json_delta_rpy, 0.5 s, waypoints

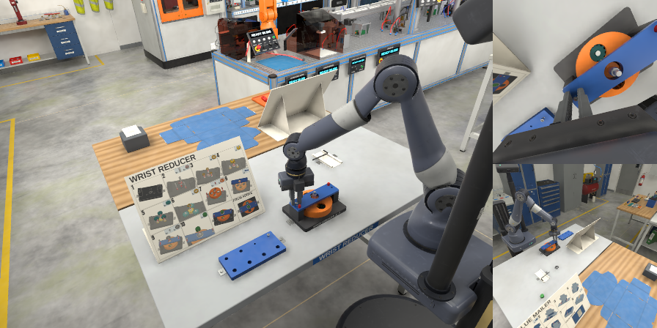R 395 271 84, 0 -1 -100, -34 -94 1, 14. Base. Camera -297 797 834, 74 -37 -56, -49 -87 -8

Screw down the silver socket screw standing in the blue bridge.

{"arm": {"position": {"x": -0.4, "y": 6.4, "z": 0.0}, "rotation": {"roll": 0.2, "pitch": 0.5, "yaw": 60.0}}}
